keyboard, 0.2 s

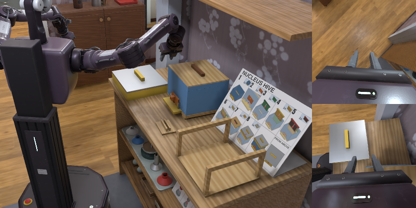R 63 674 1537, -20 82 54, 93 -2 37, 44. L -560 804 2002, 17 92 36, 91 0 -42, 34. Base. Camera 900, 1 53 85, 100 -1 0

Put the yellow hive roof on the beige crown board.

R> a34 f15 w23 i1 j1
